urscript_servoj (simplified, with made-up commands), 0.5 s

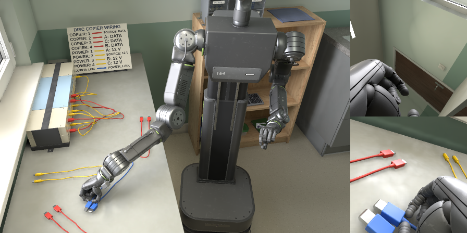R joints 34 6 43 57 -48 -55 77, 544 -543 800, 34 -6 -94, -17 -99 0, 2, tips 15 27 91, 16 47 93, 5 37 63, -8 34 55, -18 33 50. L joints -44 7 -5 128 -54 23 42, 337 106 932, 82 -27 -50, -37 40 -84, 13, tips 14 -22 91, 14 -57 91, 5 -37 62, -9 -34 56, -18 -33 50. Torso joints 785. Base. Camera 1250 -181 1783, -79 -5 -62, -7 100 1
right: servoj([0.5959, 0.0975, 0.7582, 1.0022, -0.8301, -0.9614, 1.3489])
right: rq_move(248)
right: set_thumb([0.015, 0.027, 0.091])
right: set_index([0.016, 0.047, 0.093])
right: set_middle([0.005, 0.037, 0.063])
right: set_ring([-0.008, 0.034, 0.055])
right: set_little([-0.018, 0.033, 0.050])
left: servoj([-0.7734, 0.1265, -0.0929, 2.2296, -0.9393, 0.4003, 0.7296])
left: rq_move(215)
left: set_thumb([0.014, -0.022, 0.091])
left: set_index([0.014, -0.057, 0.091])
left: set_middle([0.005, -0.037, 0.062])
left: set_ring([-0.009, -0.034, 0.056])
left: set_little([-0.018, -0.033, 0.050])
set_torso([0.785])
set_base([0.000, 0.000, 0.0000])

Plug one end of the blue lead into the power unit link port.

right: servoj([0.5959, 0.0976, 0.7580, 1.0009, -0.8308, -0.9608, 1.3499])
right: rq_move(255)
right: set_thumb([0.017, 0.046, 0.081])
right: set_index([0.019, 0.030, 0.081])
right: set_middle([0.005, 0.036, 0.058])
right: set_ring([-0.008, 0.034, 0.052])
right: set_little([-0.017, 0.033, 0.048])
left: rq_move(213)
left: set_thumb([0.014, -0.021, 0.090])
set_base([0.000, 0.000, 0.0004])
